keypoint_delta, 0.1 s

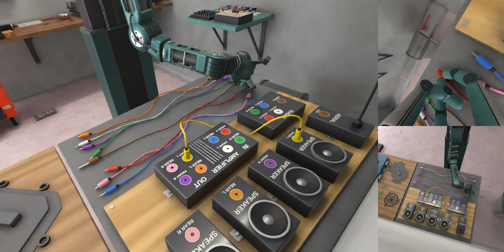R 208 408 769, 46 79 40, -58 61 -53, 19, tips 0 30 105, 11 6 151, -10 6 151. Base. Camera 436, -5 61 79, 100 8 0

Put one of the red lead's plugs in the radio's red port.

R514452492471533471487508482t500500500i488494493m512494493 B500500500
